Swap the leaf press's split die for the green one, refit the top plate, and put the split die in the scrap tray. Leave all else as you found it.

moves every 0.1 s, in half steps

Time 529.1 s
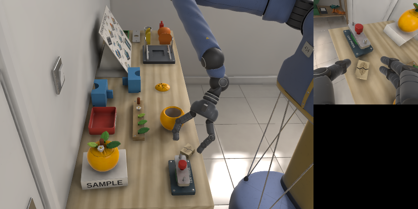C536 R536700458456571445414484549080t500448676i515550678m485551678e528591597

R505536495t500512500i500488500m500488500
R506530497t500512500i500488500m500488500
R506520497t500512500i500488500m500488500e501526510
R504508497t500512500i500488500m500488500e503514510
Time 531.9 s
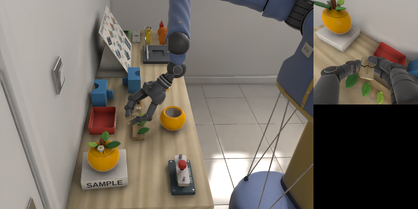C536 R478688485434571474450485585024t500476676i515515675m485531679e533578607

R399496544502528500500
R399500544500530500500
R399502544500528502500
R411504540500526502500
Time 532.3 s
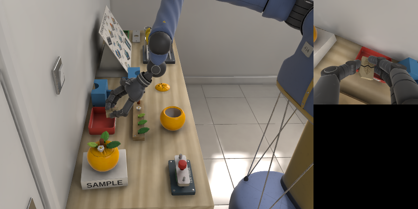C536 R455689495431571488468485594024t500476676i515515675m485531679e531580604

R424508535502522502500
R450512521502514502500
R477516507500508502500e494512485
R494514501
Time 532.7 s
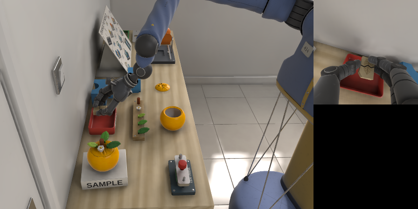C536 R444692500430571496479485597024t500476676i515515675m485531679e530582600

R502508500
R504504499
hold
R502498498
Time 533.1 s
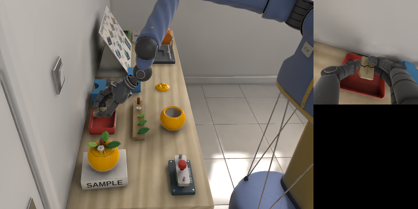C536 R443694500430571496479484597024t500476676i515515675m485531679e529583599

hold
R502498500
R497506505500498500500
R493516509500496500500
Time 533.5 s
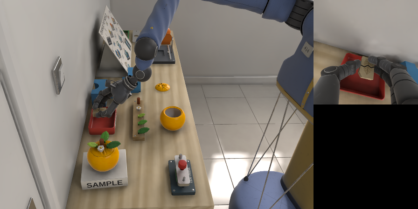C536 R443695501430571496479484596024t500476676i515515675m485531679e529583600

R491534509
R495546505500498500500t500510497i500500499m500477492
R498544502
R502530500
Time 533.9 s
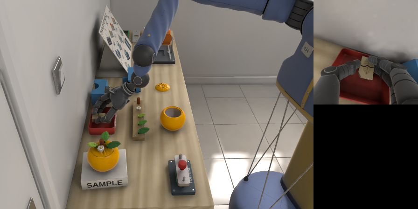C536 R441704502430571495477484596025t500475676i515515674m485530678e529589600

R504518499t500512496i500498500
R504508497
R502502500t500514495i500498500
hold
hold
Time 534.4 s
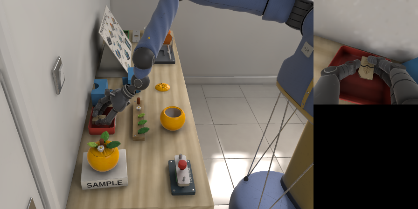C536 R441707502430571495477484596024t500475676i515513674m485530678e529590600

Rt500513496
Rt500509497m500484495
Rt500503499m500494499
R504494497t500499500i500501500m500501500
Rt500498500i500503500m500502500
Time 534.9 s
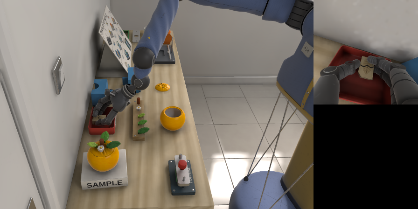C536 R441706502430571495477484596026t500473677i515514674m485531679e529590600

Rt500497500i500504501m500503500
Rt500496500i500505501m500504500
R502494500t500493500i500514502m500506500
R502488500i500514503m500503500
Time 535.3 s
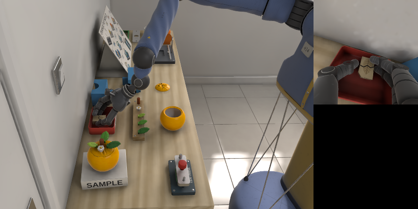C536 R441706502430571495477484596040t500467677i515523676m485536679e529590600

R502480500i500512502
R502466498i500507501m500499499
R502456498m500497500
R502448498m500497500
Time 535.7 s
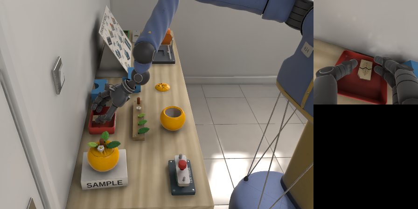C536 R441699502430571495477485596046t500465677i515532678m485535678e530587601

R502452498
R502468498
hold
hold
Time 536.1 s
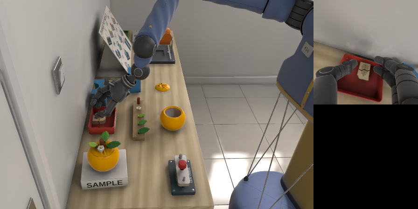C536 R441694502430571495477485596045t500465677i515533678m485533678e530584602

hold
R510474499500500502500t500496500i500505501m500504500
R522450499501500506500t500487500i500513501m500513500
R547434502500500512500t500480500i500521500m500520500e513466520
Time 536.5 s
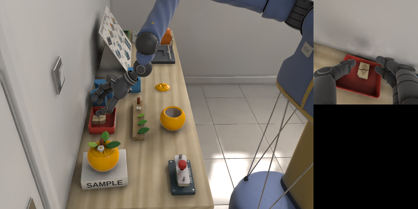C536 R444688503428569495478484596061t500457677i515541679m485541678e531582603

R569436503500500516500t500478500i500523500m500522500
R575446504500500518500
R571460502500500518500
R555476501500500512500
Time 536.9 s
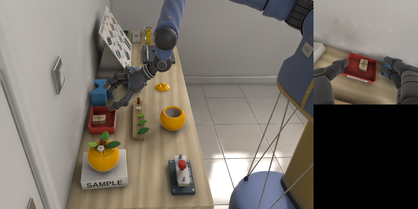C536 R458678504420559494479482596098t500439677i515560678m485559678e533576608

R536484499499500508500
R518492500
hold
Rm500501500
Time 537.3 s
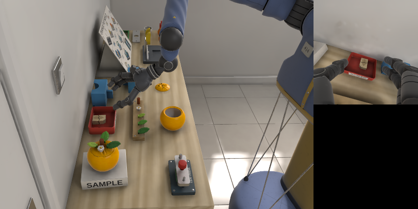C536 R461677504418558494480482596098t500439677i515560678m485559678e534575608

hold
hold
hold
hold
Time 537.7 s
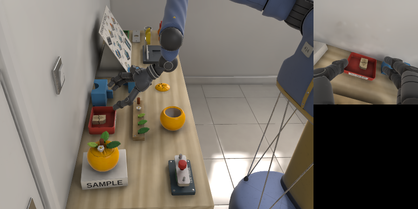C536 R461677504419558494480482596099t500439677i515560678m485560678e534575608

hold
hold
hold
hold
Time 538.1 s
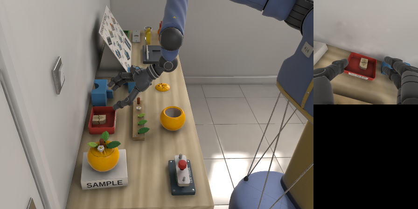C536 R461677504419558494480482596099t500439677i515560678m485560678e534575608

done
